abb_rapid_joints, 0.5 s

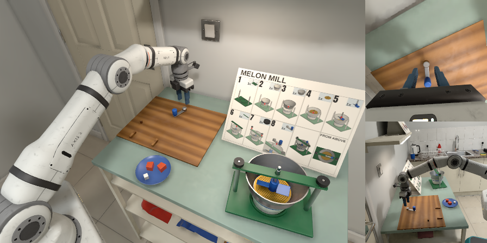R joints -19 61 51 0 68 19, 747 239 76, 1 -1 -100, 1 -100 1, 43. Torso joints 525. Base. Camera 224 -432 693, 45 60 -66, 75 -66 -8
MoveAbsJ [-19.3,61.3,50.9,-0.4,67.6,18.7], vmax, fine, tool0;
g_MoveTo 42.5;
Set_torso [525.2];
Set_base [0.0,0.0,0.0];

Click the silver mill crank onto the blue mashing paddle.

MoveAbsJ [-19.3,64.0,51.4,-0.5,64.3,19.5], vmax, fine, tool0;
Set_base [-0.2,0.0,0.0];
